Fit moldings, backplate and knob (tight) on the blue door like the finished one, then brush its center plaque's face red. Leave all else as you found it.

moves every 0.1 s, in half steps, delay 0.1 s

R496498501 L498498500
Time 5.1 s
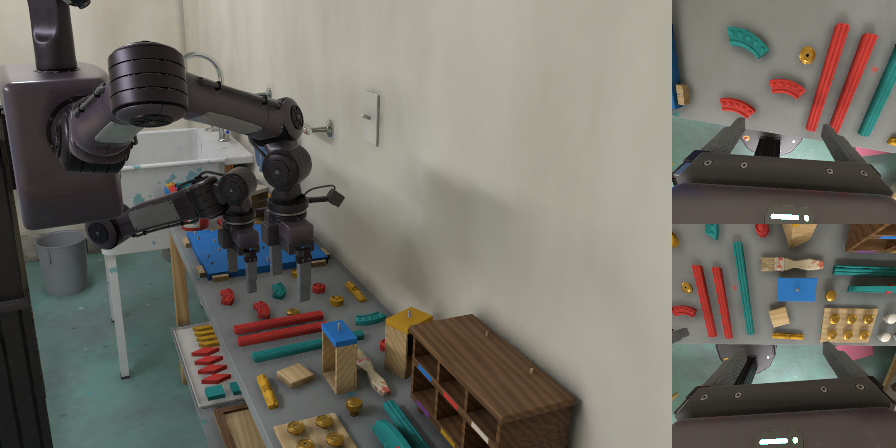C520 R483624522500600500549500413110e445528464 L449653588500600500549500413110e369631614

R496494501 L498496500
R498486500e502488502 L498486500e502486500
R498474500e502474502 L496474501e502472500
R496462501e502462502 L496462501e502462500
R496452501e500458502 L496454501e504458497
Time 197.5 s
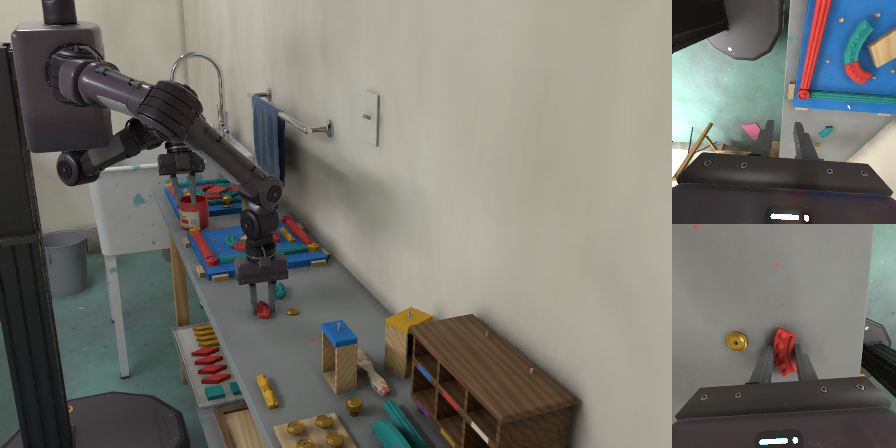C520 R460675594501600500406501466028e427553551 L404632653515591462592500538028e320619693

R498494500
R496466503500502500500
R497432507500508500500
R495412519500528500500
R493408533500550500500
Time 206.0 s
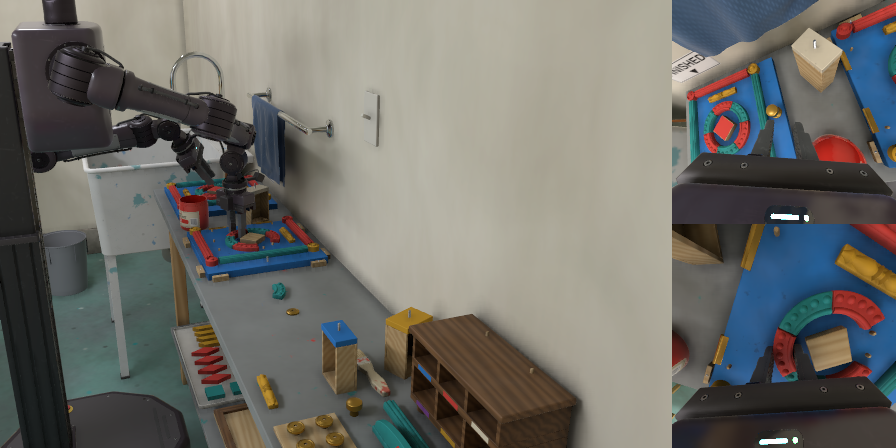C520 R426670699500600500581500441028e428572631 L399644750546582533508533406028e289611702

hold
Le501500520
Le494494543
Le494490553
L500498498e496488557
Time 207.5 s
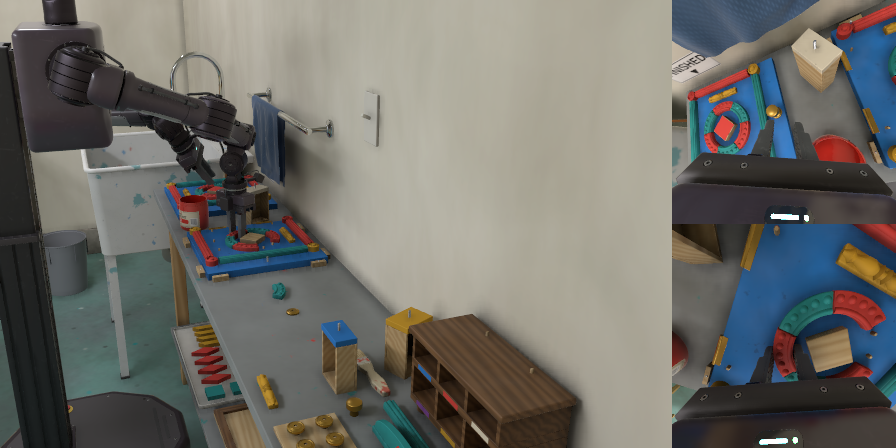C520 R426670699500600500581500441028e428572631 L399643750546582533508534406028e289590749

Le530444562
Le532444554
Le533446548
Le532450540
Le529456532
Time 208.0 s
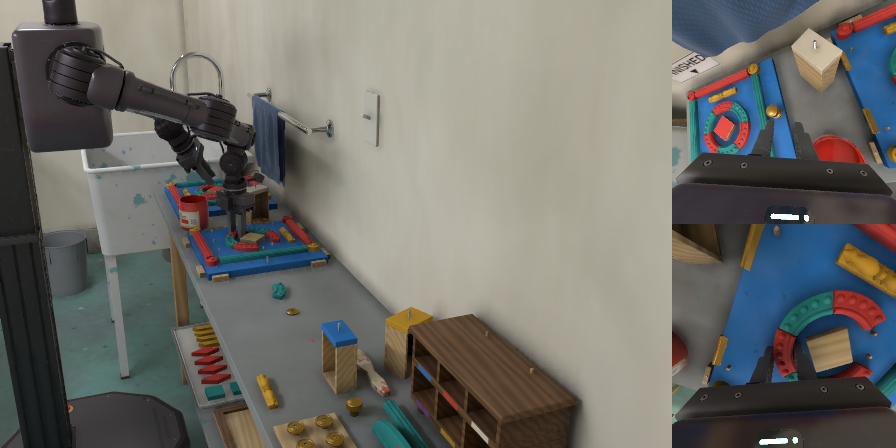C520 R426670699500600500581500441028e428572631 L399644750546582534508534406028e297574764

Le528462524
Le523468519
Le520472515
Le522474513
Le520478511
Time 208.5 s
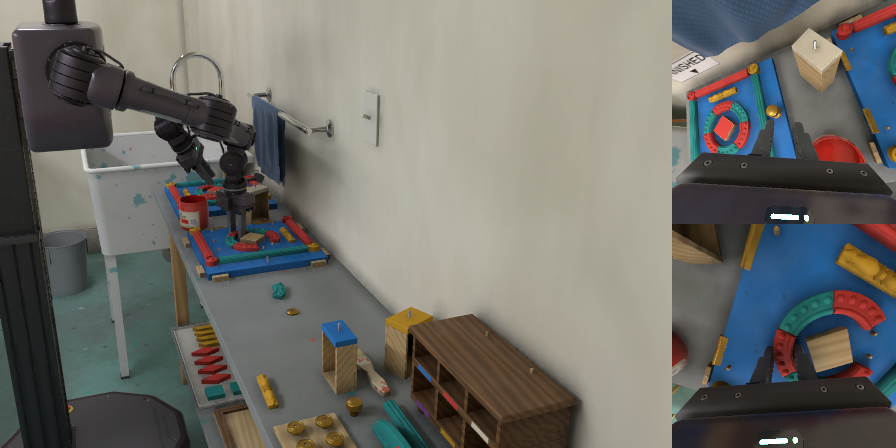C520 R426670699500600500581500441028e428572631 L399644750546582533508533406028e302566768

hold
hold
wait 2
R500502498500500500510
R500502498500500500506
hold
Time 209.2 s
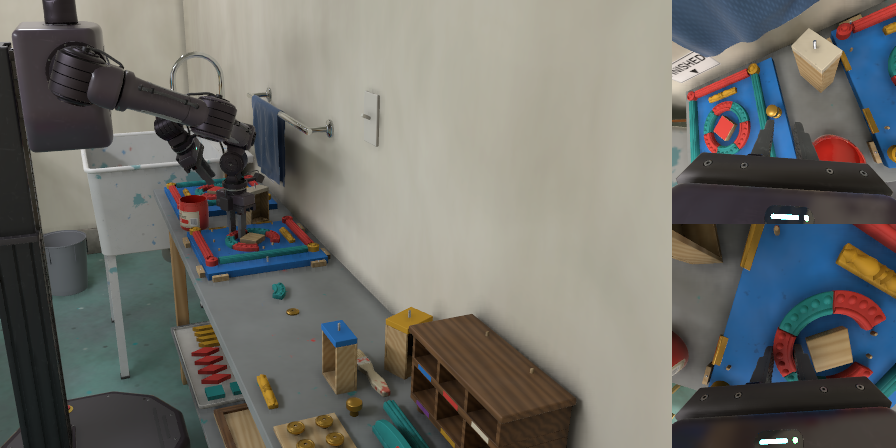C520 R426670699500600500581500441028e428572631 L399644750546582533508533406028e304563770

hold
R498496498 L500494498
R497468496 L503474493500508502500
R493438495500494500500 L508454485499518504500e511486504
R476428485500474500500e525448490 L516462471497532509500e513488506
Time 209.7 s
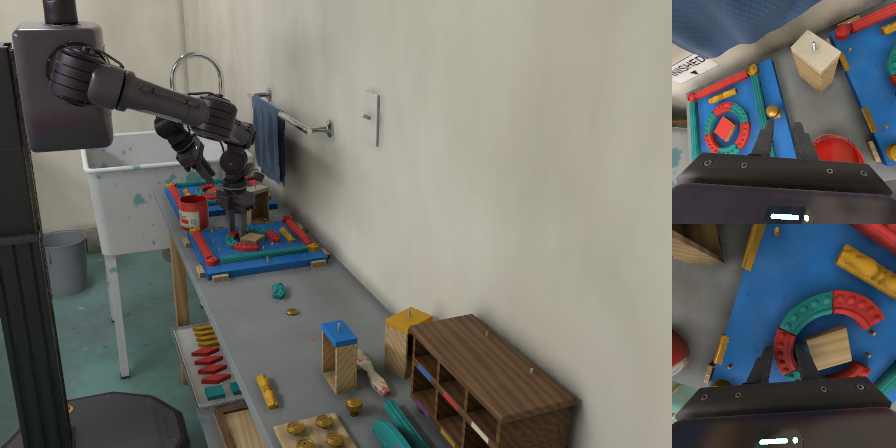C520 R426667699500600500581500441034e429571630 L399642749546583532505533406028e305563770

R457438472500456500495e525436490 L522484460498548510500
R444464466500444500500e517452493 L526492458498556512500
R440488466500440500500 L526494458500558512500
R438498467500438500500 L526494458500558512500
R440498464500436500500 L526494458502556514500
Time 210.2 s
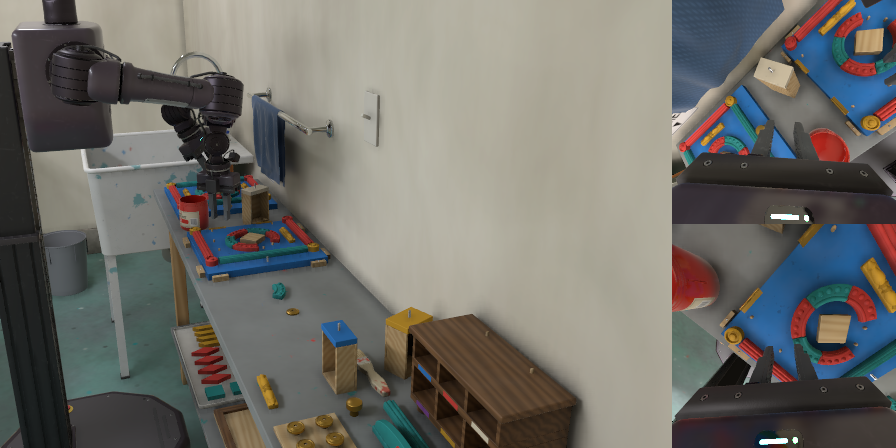C520 R415655693500600500598500478029e435559627 L406636740547588510461530413028e309563771

R440498464500438500500 L526492458504556514500
R443502468500442502500 L524492458506558511500
R458520476498458502500 L522492460506558511500
R476534487500476500500 L521494463508556511500e574512493
R489526494500490500500 L523494462510556511500e577492499
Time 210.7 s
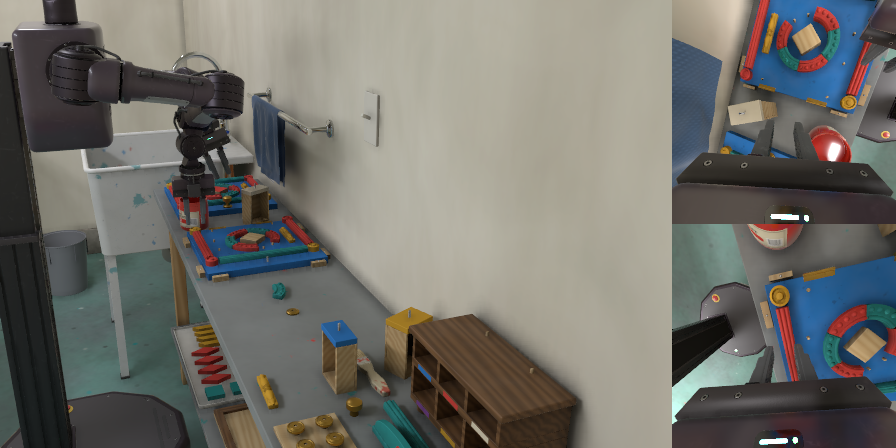C520 R400658684500600500594500533029e434560627 L413634728534594489415524453028e327571770

R497508496 L525492462511558508500e579472500
L523492462511558506500e578464496
L521492463511558506500e576460493
L523492464513558504500e575456489
L525492466514558502500e575450485
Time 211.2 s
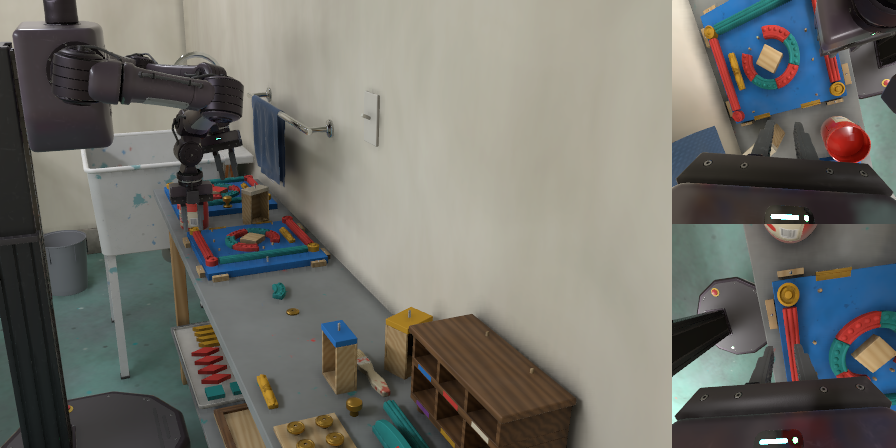C520 R399660684500600500593500536029e434560627 L419633719520597484402520502028e344563769

L523492466514558500500e568446482
L523490464512558500500e565442476
L525490466512558498500e562450470
L526492468514558496500e558466467
L525492466513558494500e548480469
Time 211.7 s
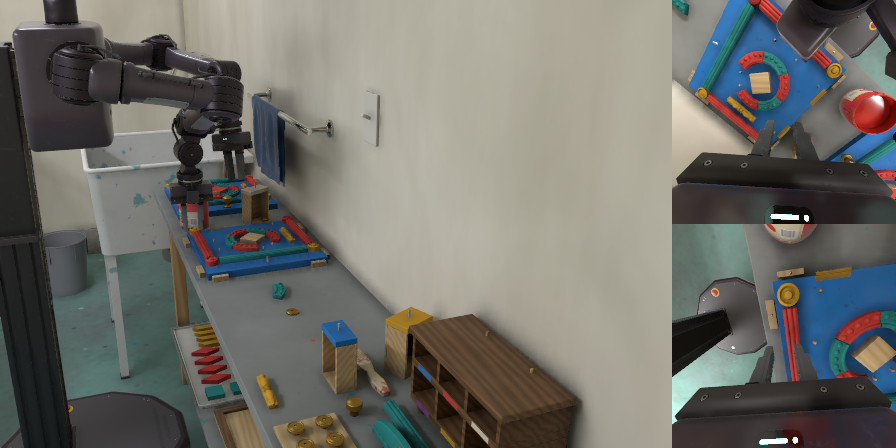C520 R399660684500600500593500536029e434560627 L427631710511599489422516561028e365547762

Re501492504 L527492464511558492500e543484465
L527492464511558492500
L527492466511560490500
L527492466508560489500
L529490463506560489500
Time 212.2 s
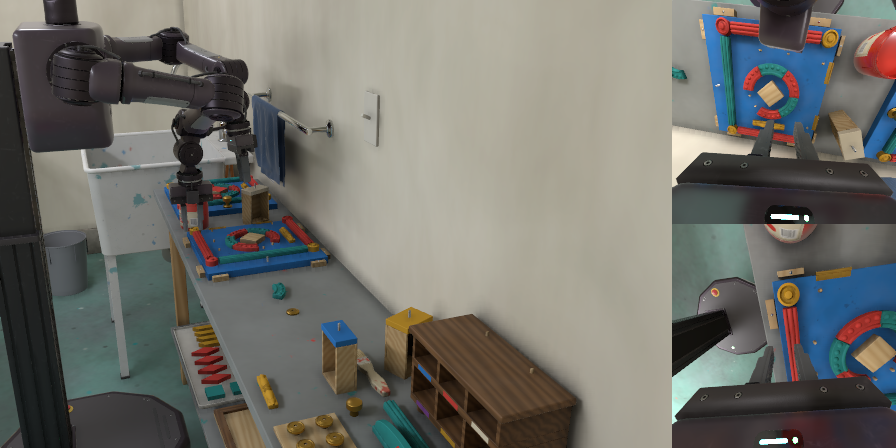C520 R399660684500600500593500536029e434559628 L435629701513599493469511594028e375543754

L527492464506560489500
L527492464504560487500
L529490461502558486500
L529490461502560486500
L527492462500560486500
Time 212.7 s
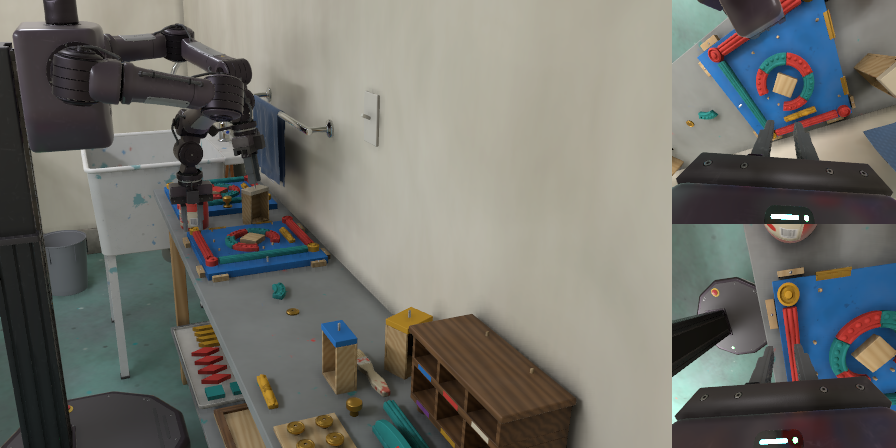C520 R399660684500600500593500536029e434559628 L442628692519598488520508598028e379541750

L527492462498560486500
L525490462496560486500
L525490462496560486500e513488482
L524490460494560487500
L525490462492558489500
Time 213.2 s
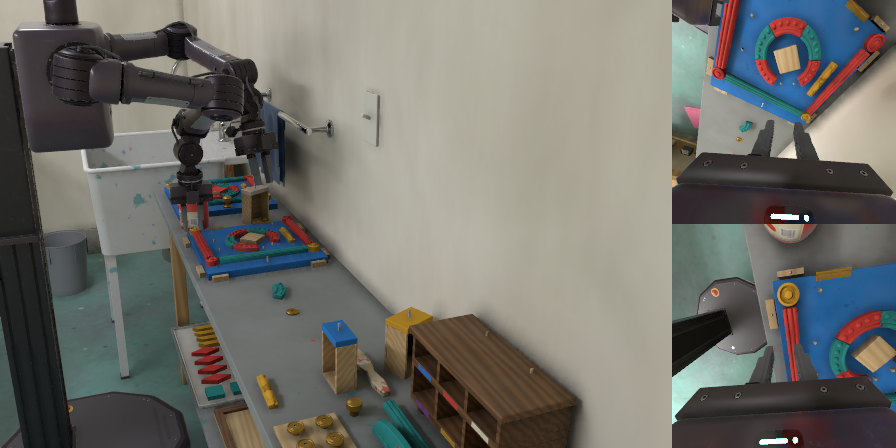C520 R399660684500600500593500536029e434559628 L451625681520594473575503566028e383538745

L518494469493548491500e515510480
L513494476495534493500
L504496487497518496500
hold
hold
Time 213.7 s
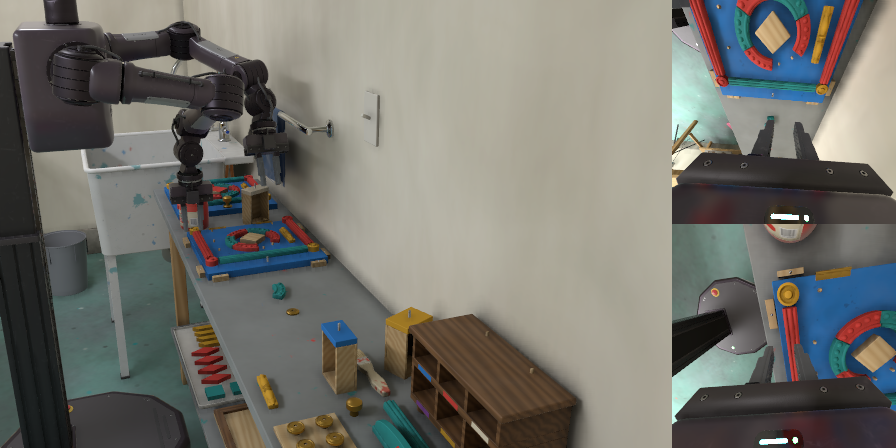C520 R399660684500600500593500536029e434559628 L455624674515592463592500538028e385539742

hold
hold
B500498500
B500495500
B500489500
B500483500
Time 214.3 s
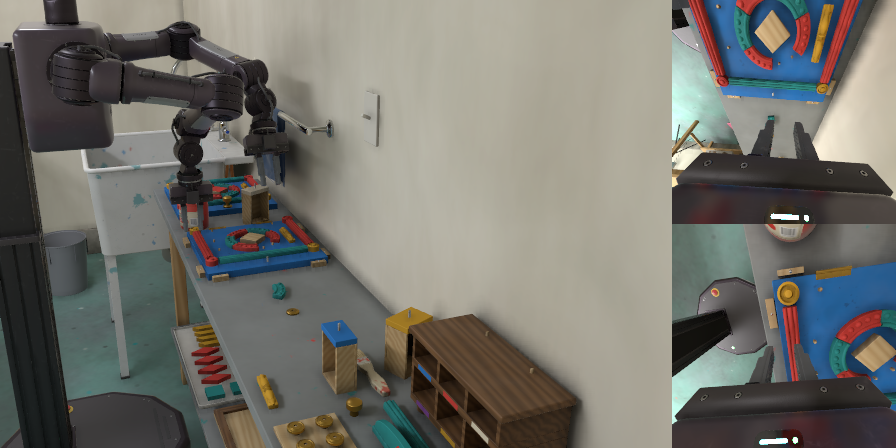C520 R400660683500600500593500536029e435559626 L455624674515592463592500538028e386539740

B500477500
B500472500
B500467500
B500462500
B500458500
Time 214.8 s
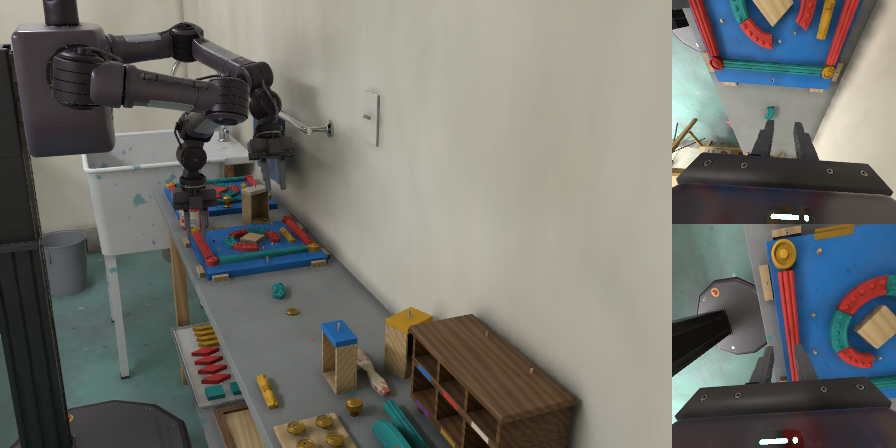C520 R405660671500600500593500536029e440559615 L460624662515592463592500538028e391539728

B500454500
B500449499
B500445499
B500442500
B500440500
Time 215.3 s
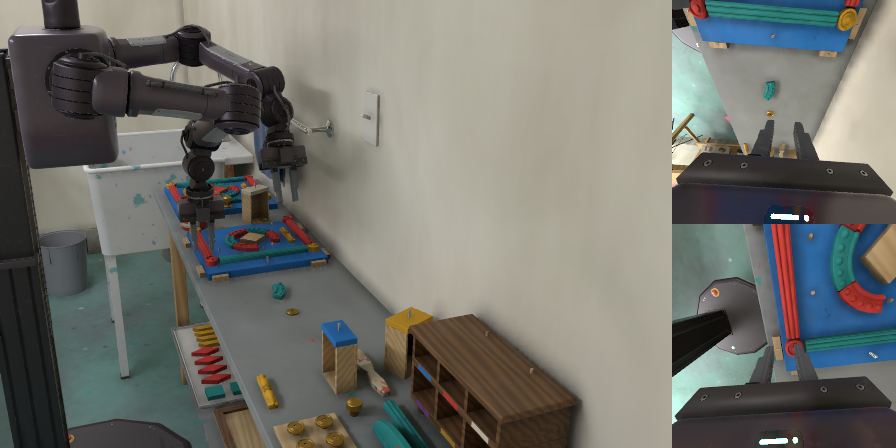C520 R417660644500600500593500536029e453559584 L472624634515592463592500538028e404539698

B500437500
B499435500
B499433500
B500432500
B500431500
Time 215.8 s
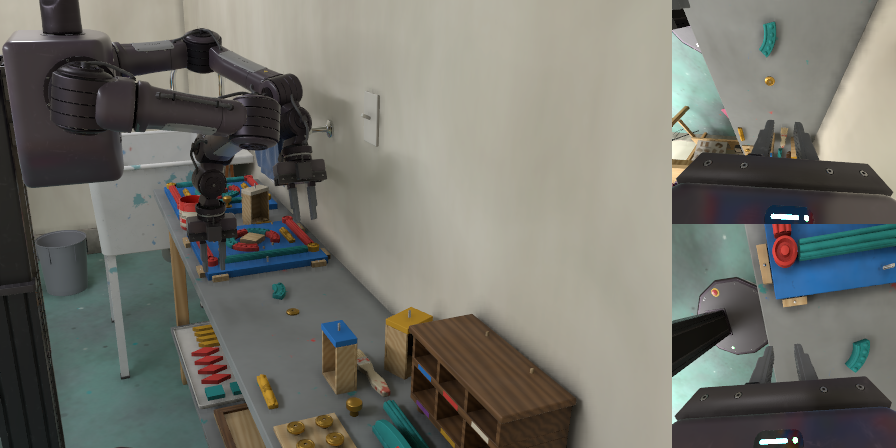C520 R429660614500600500593500536029e464559558 L485624605515592463592500538028e415539672

B500432500
B500432499
B500432499
B500433500
B500436500
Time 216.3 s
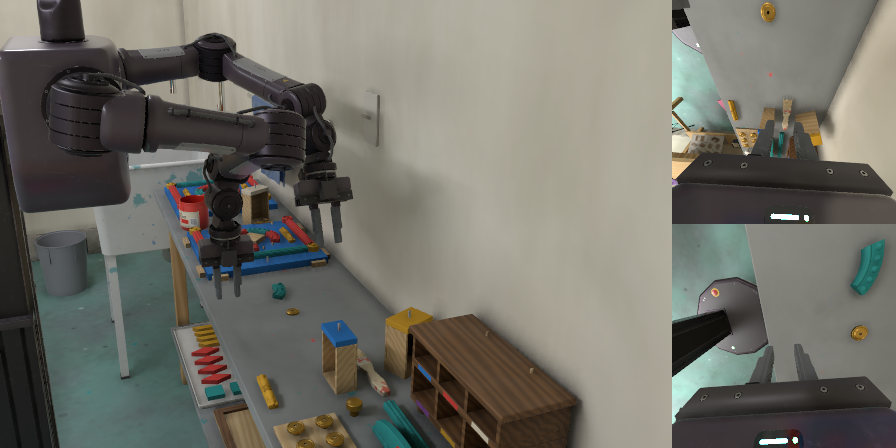C520 R444660579500600500594500535029e479559523 L500624569515592463592500538028e430539637

B500438500
B499440500
B500443500
B500446500
B500450500
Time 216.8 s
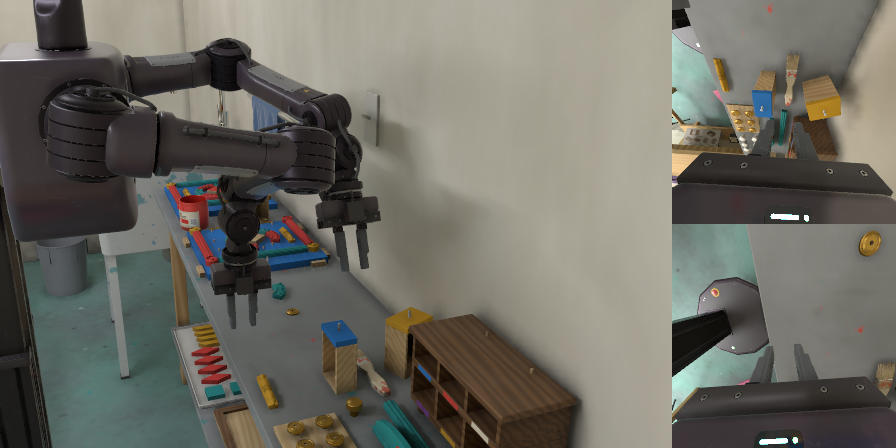C520 R457660548500600500594500535029e492559491 L513624538515592463592500538028e443539605

B500454500
B500459500
B500464500
B500469500
B500474500
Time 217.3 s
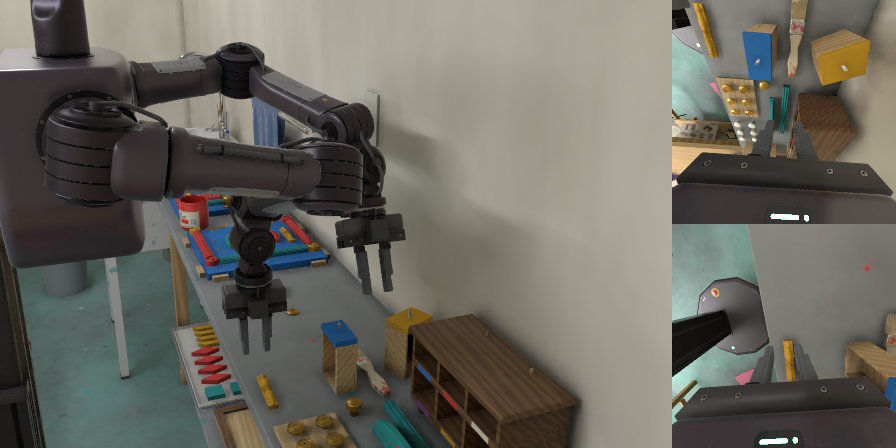C520 R468660523500600500594500535029e503559466 L524624513515592463592500538028e454539580

B500479500
B500485500
B500491500
B500496500
hold
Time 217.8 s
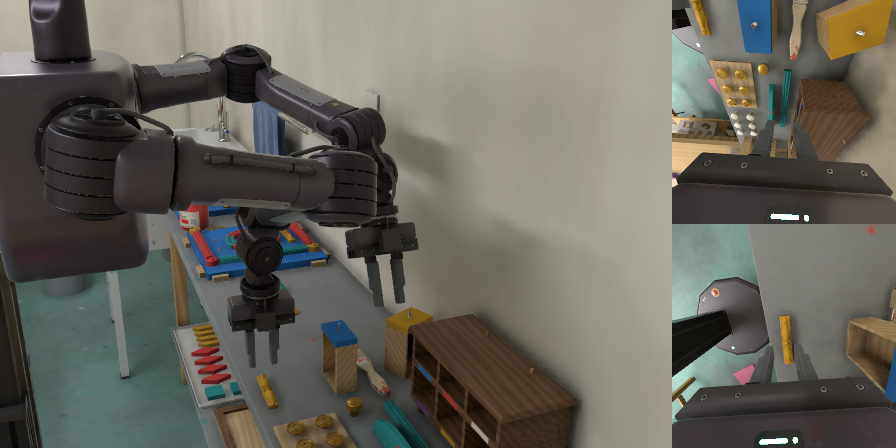C520 R471660515499600500594500535029e506559459 L527624505515592463592500538028e457539573

hold
hold
hold
hold
L496524503
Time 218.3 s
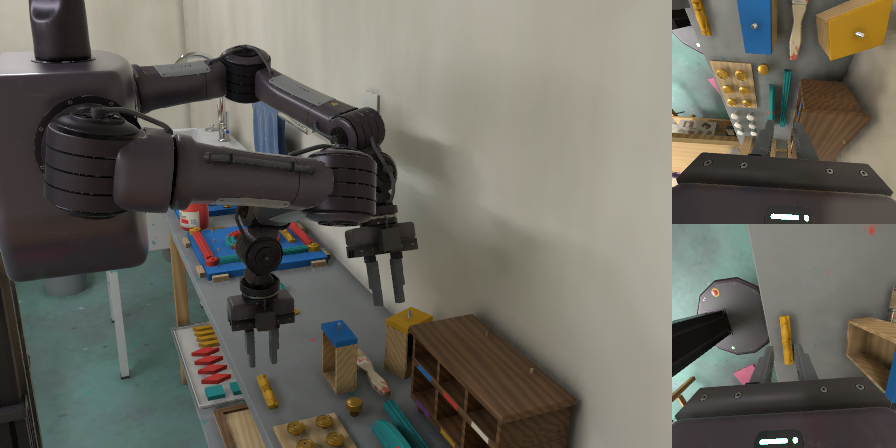C520 R471660516500600500594500535029e506559459 L527624506515592463592500538028e457539573

L495550509500500498500
L497562509
L497562507
L498562498
L501564494
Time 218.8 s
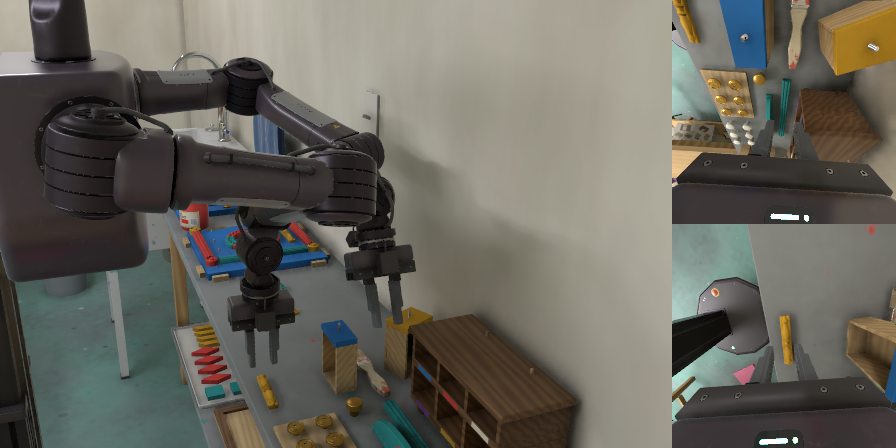C520 R471660516500600500594500535029e506559459 L526637508515591463592500538028e458545573

L501566490
L502564488
L502562490
L502560490
L502556490
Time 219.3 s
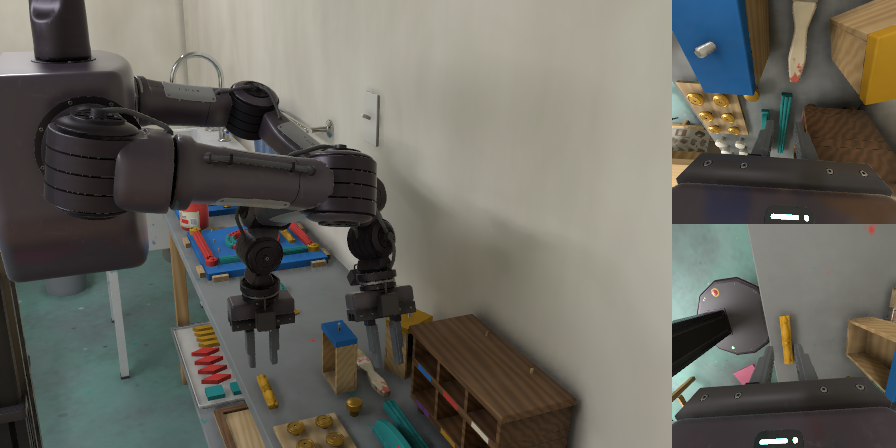C520 R471660515500600500594500535029e506559459 L528657505515591463592500538028e461558566

L503550491
L503542491
L501538494
L501530494
L501524496
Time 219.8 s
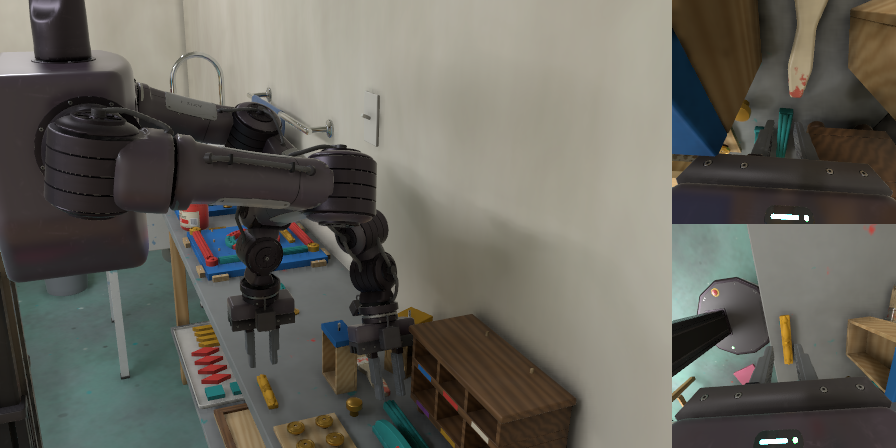C520 R471660515500600500594500535029e506559459 L529670503516591463592500538028e462565559

L499520496
L500516498
L498508498
L498502498
L498500498500500500472
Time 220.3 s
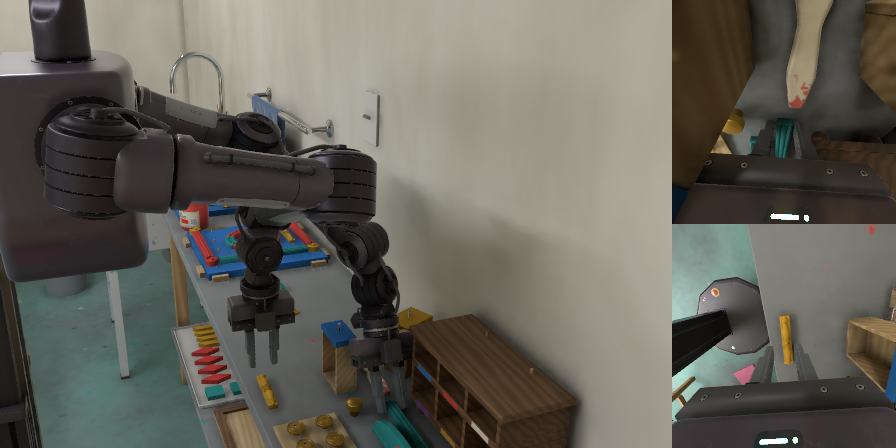C520 R471660515500600500594500535029e506559459 L529674503516591463592500538028e462568557

hold
hold
hold
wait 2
L498496500
L498488500
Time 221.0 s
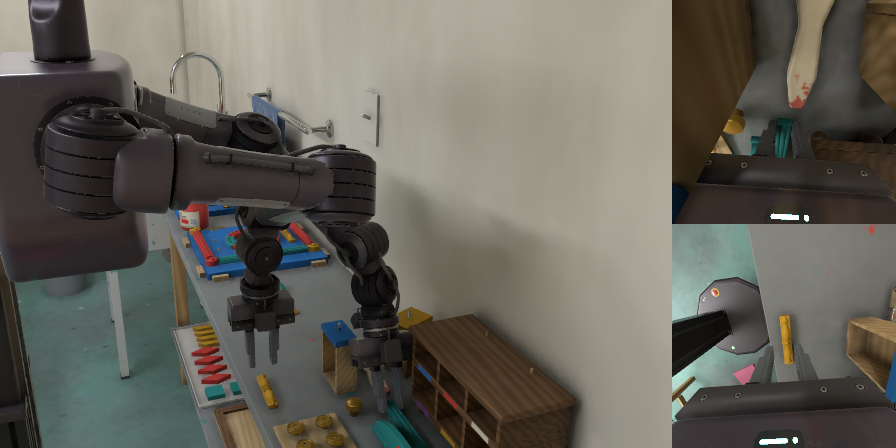C520 R471660515500600500594500535029e506559459 L529674502515591462593500538021e462568557

L496476503
L494466503
L493458505
L493452507
L495462505
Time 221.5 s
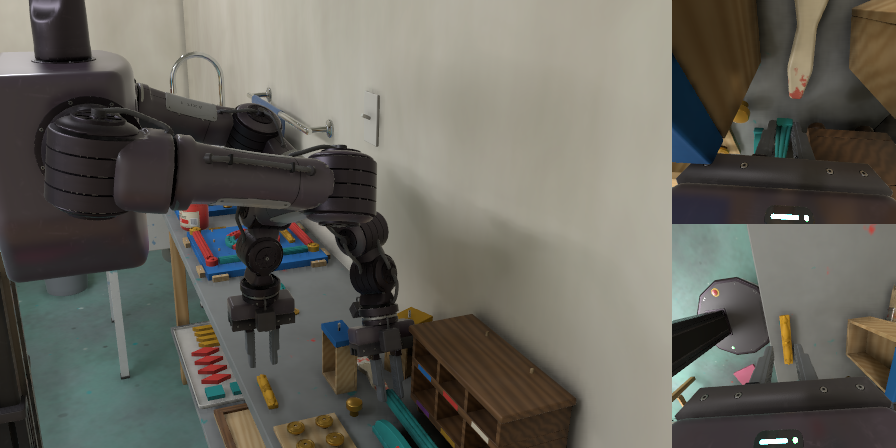C520 R471660515500600500594500535029e506559459 L528666504516592463593500538021e461562563

L496482501
hold
hold
hold
L498498500
L498498502
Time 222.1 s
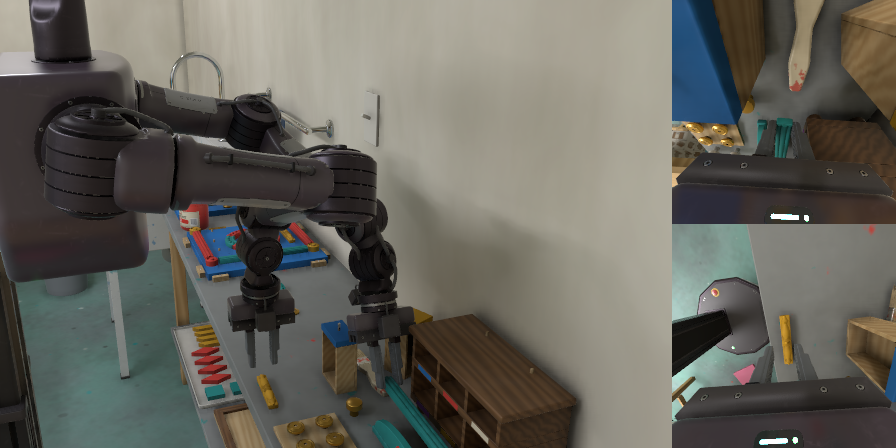C520 R471660515500600500594500535029e506559459 L528663504515591463593500538021e461560564

hold
hold
hold
L495470505
R498502498 L491440509
R501520496 L492422511
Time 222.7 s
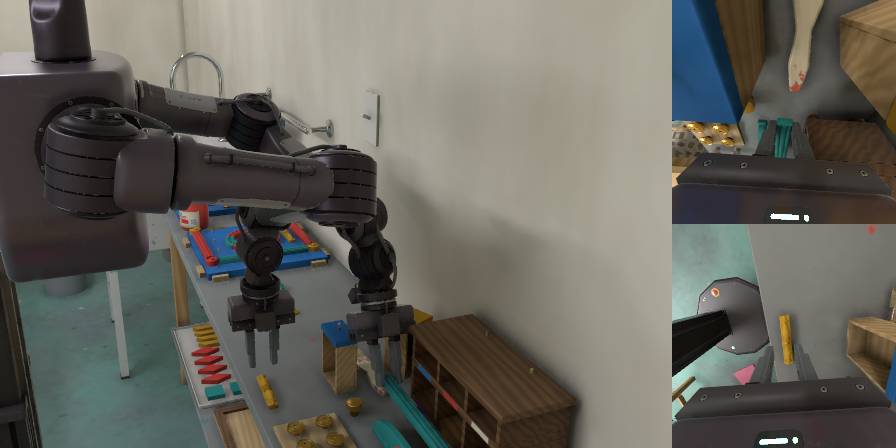C520 R471660515500600500594500535029e506559459 L528658505516592463592500538021e460556567

R505542495 L491420509
R507554493 L493416509
R505554493 L495410505
R503544493 L496408503
R499528496502500498471 L498414500
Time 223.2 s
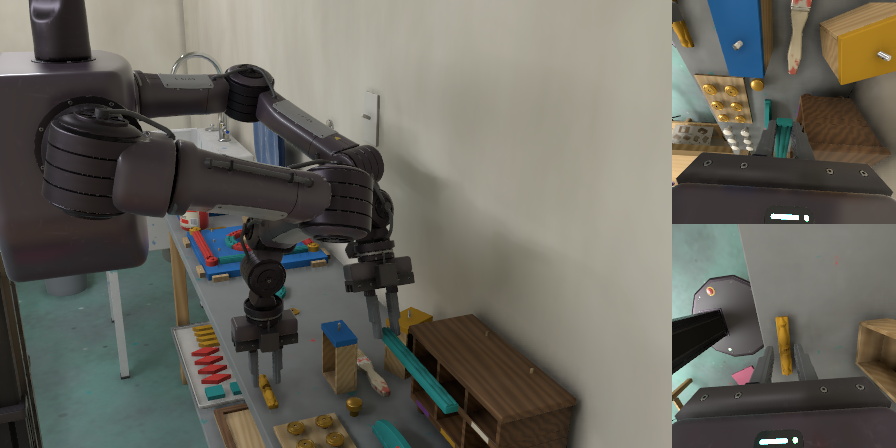C520 R473671514500600500593501535029e505565459 L526638508516591463592500538021e457546573

R500514498 L498448498
R498504500500500500500 L498482498
hold
L500500498
hold
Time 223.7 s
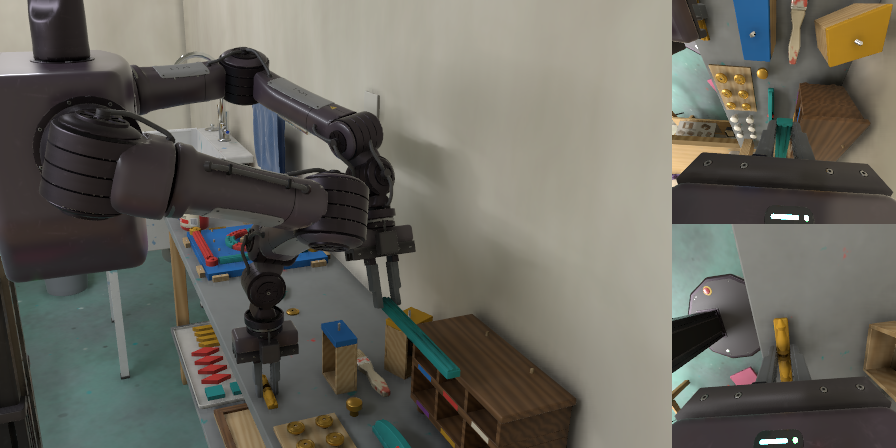C520 R473675514500600500593500536017e504567459 L526626508515592463592500538021e456540575

R500496498
R500466498
R505434491e518460487
R525424462500498500500e532448457
R544432431e539448423
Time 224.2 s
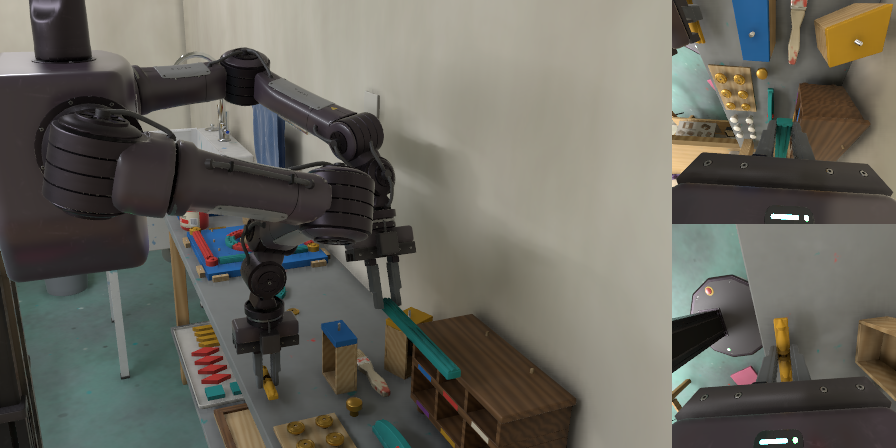C520 R474666513500600500593500536017e508560454 L526626508515591463592500538021e456540575

R559454410500498500500e536452404
R568474399500496500500 L497498496500498500500
R570484397 L484496504500484500500
R562488404498498500500 L468496513500468500500
R545510433 L451494522498456500500
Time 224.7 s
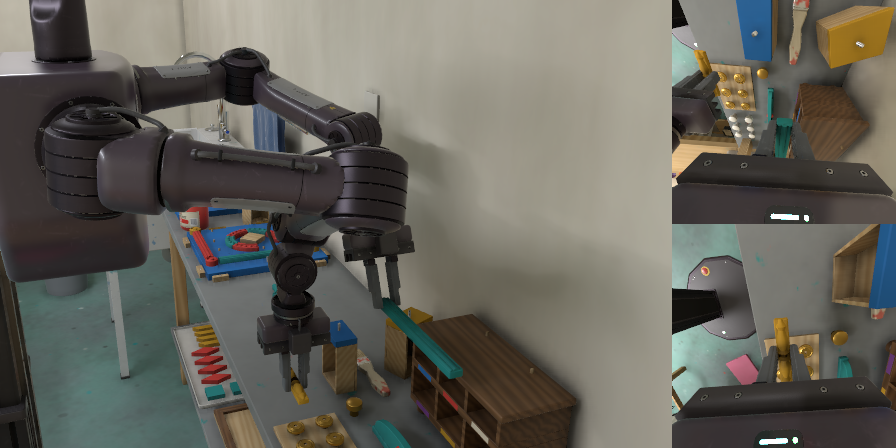C520 R490656490500600501593500538017e514551430 L525626508517592464590500543021e455540576

R523530462 L439494527498446500500
R508524485 L438494530500442500500
R502508498 L440494529500440500500
Re501492508 L439496525500440500500e473500520
L437498526500440500500
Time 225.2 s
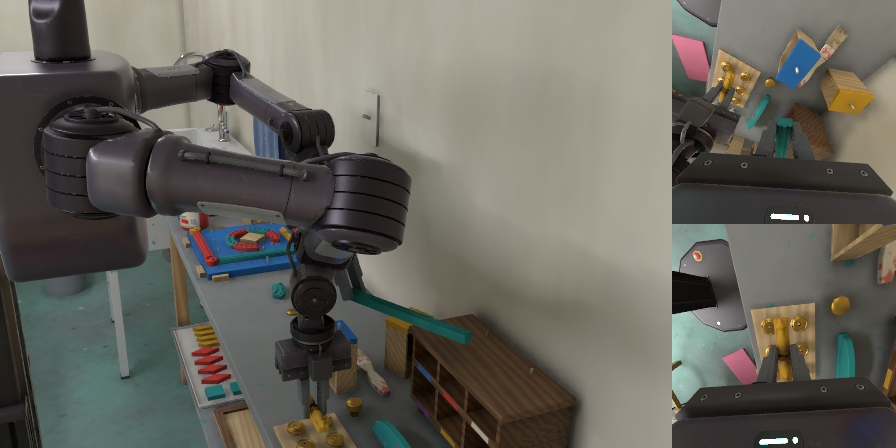C520 R497660480500600500592500538017e514551420 L509625516534591478553500585021e442543590

L437498526500440500500
L437500528500440500500
L437508528500440500500
L435520526500440500500e520494485
L437544526500442502500e530488473
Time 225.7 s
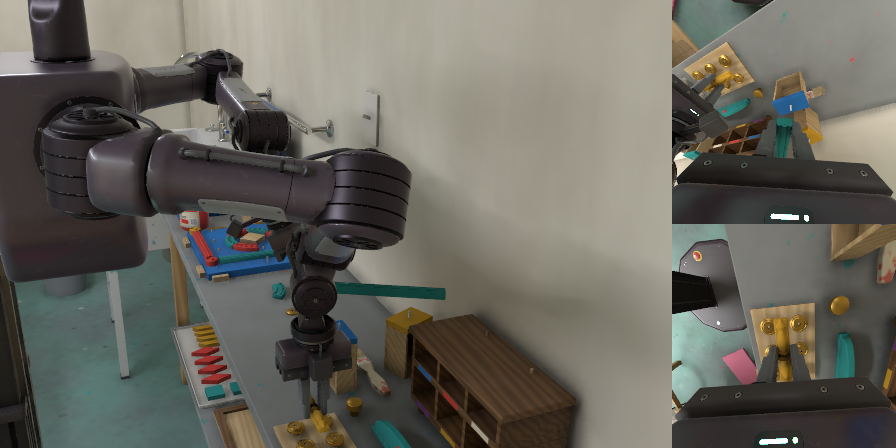C520 R497660480500600500592500538017e514550420 L494625523541591498504500600021e441543591

L443564523500448502500e539492466
L456566517500460500500e534512473
L472556512500474500500e518526483
L485532506500488500500
L492508501
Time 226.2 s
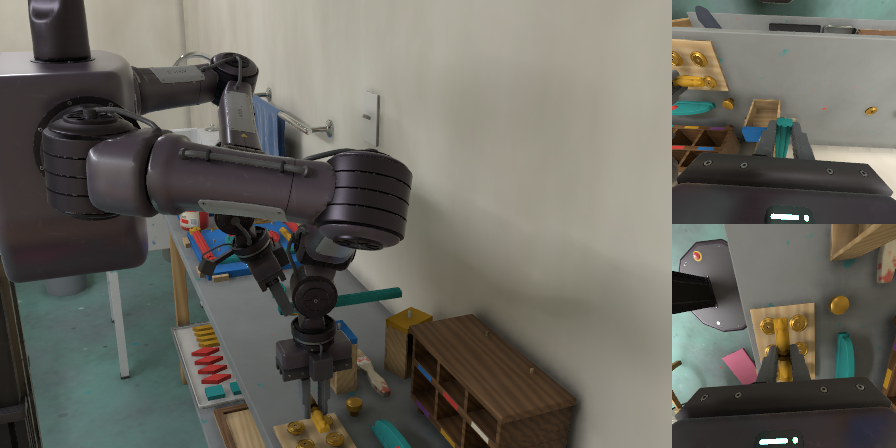C520 R497660480500600500592500538017e514551420 L481640528537591515463500593021e449544584

hold
hold
hold
hold
hold
R496500503
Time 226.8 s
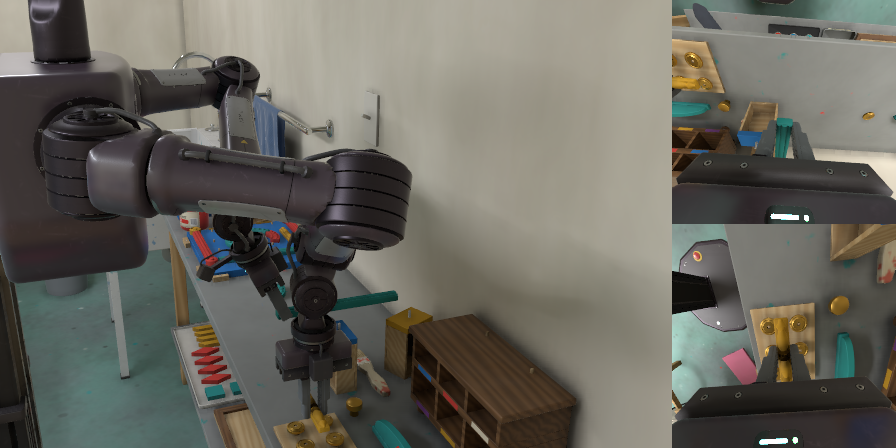C520 R497660480500600500592500538017e514551420 L480642529537591516462500592021e449545584

hold
hold
hold
B500501500
B500505500
R498498500 B500510500
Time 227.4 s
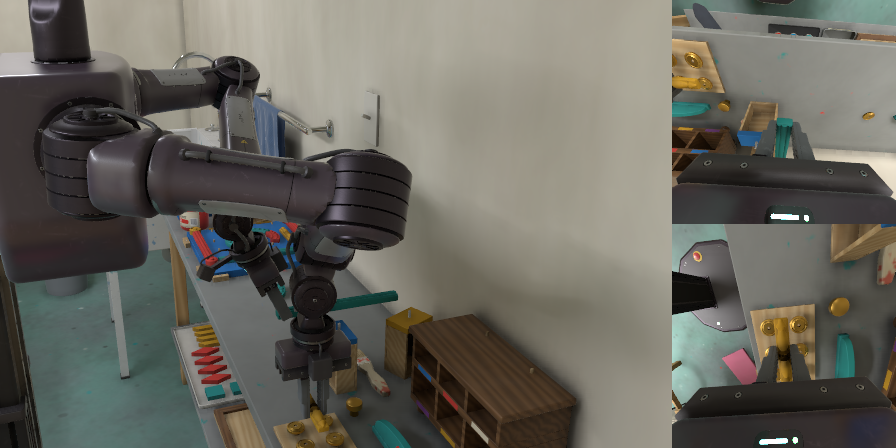C520 R497660480500600500592500538017e514551421 L480642529537591516462500592021e449545584

B500516500
B500521500
B500526499
B500531499
B501535500
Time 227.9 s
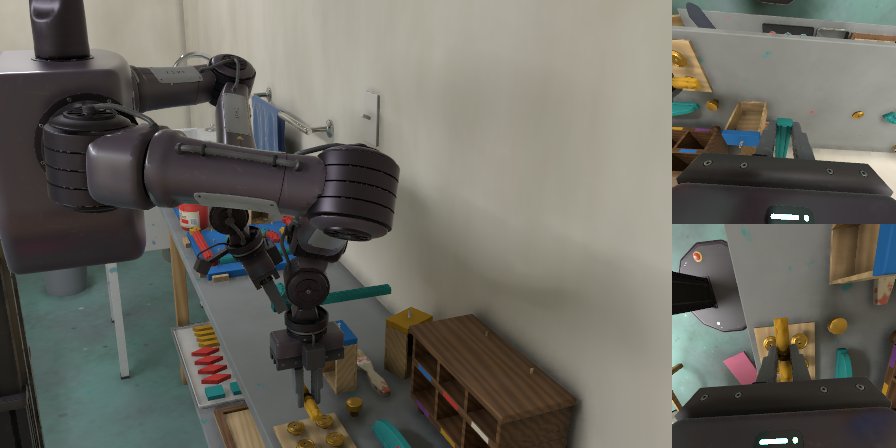C520 R493660489500600500592500538017e510551430 L476642537537591516462500593021e445545593

B501539500
B500543499
B500548499
B500551499
B501555499
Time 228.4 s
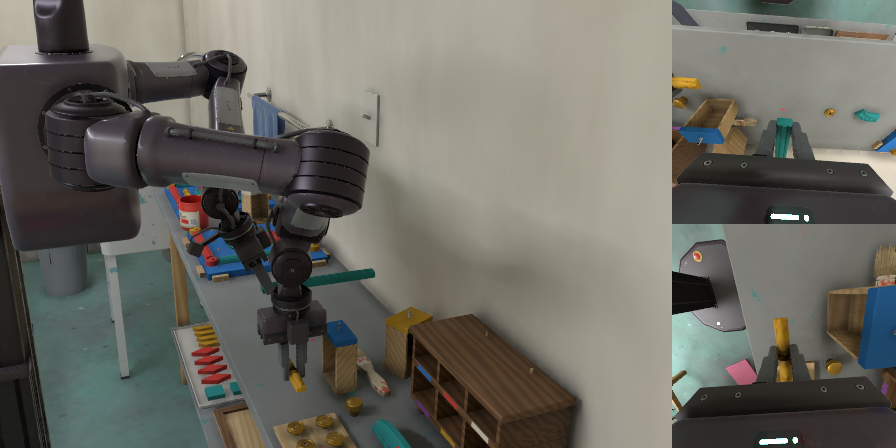C520 R485660509500600500592500538017e501551450 L468642558537592516462500593021e437545613

B501558499
B500561499
B500563499
B501564499
B501566499
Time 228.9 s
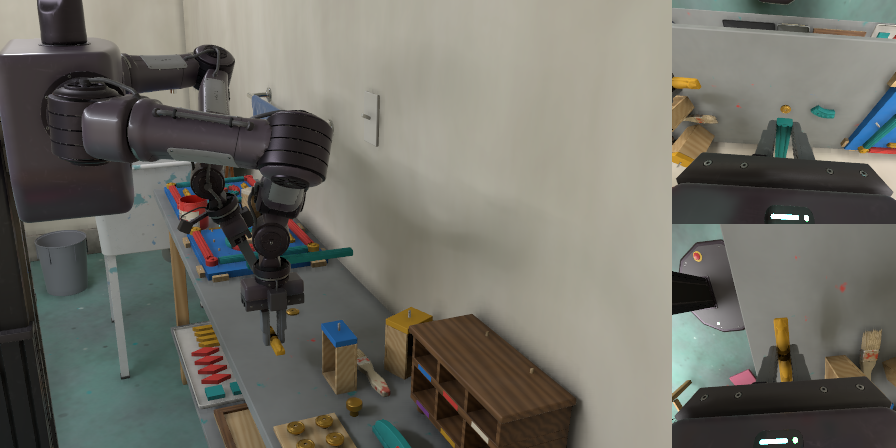C520 R471660542500600500593500538017e486551486 L454642591537591515463500593021e422545650

B500568500
B500569499
B501569499
B501569499
B501569499
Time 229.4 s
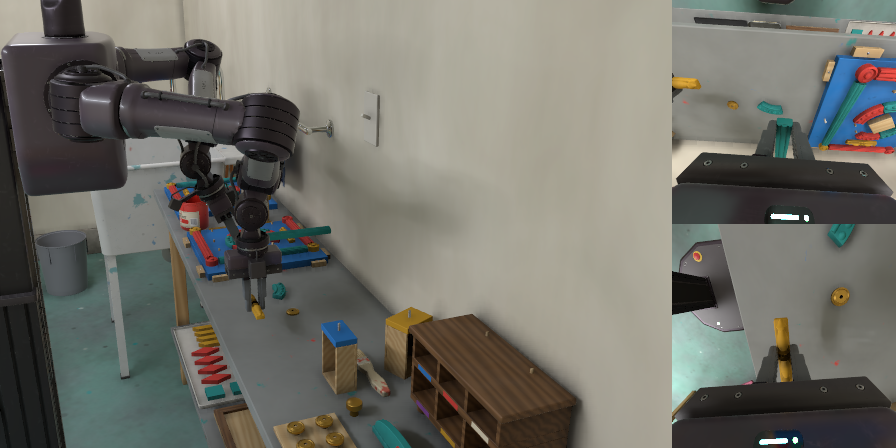C520 R458660573500600500593500537017e474551514 L442642622537591515463500593021e411545678

B500568499
B500567499
B500565499
B501563499
B501561499
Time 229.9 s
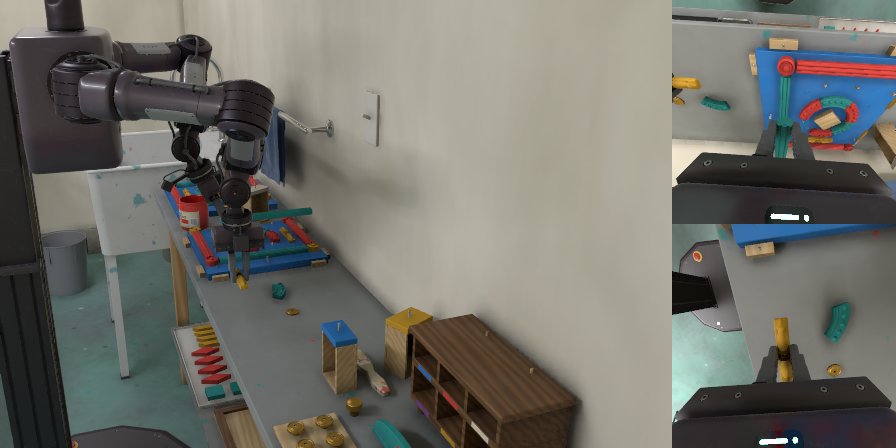C520 R444660608500600500593500537017e460551548 L428642657538591515463500593021e397545712

B501558499
B500555499
B500552499
B500549499
B501545500
